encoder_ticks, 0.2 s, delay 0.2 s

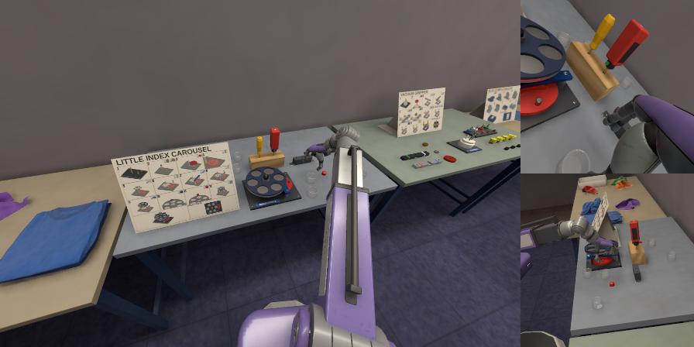R joints 21 104 137 30 -82 -53, 693 -144 101, -1 1 -100, 83 55 0, 67, tips 15 7 122, 24 88 123, 6 88 123, -9 31 79, -18 32 71. Torso joints 507. Base. Camera 40 164 644, 74 -6 -67, -8 -100 0
2292,3226,137,2391,1117,1441,67,15,7,122,24,88,123,6,88,123,-9,31,79,-18,32,71,507,0,0,2048

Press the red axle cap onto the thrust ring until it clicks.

2354,3200,180,2402,1130,1403,48,15,18,122,24,81,123,6,80,123,-9,31,78,-18,32,71,507,0,0,2048
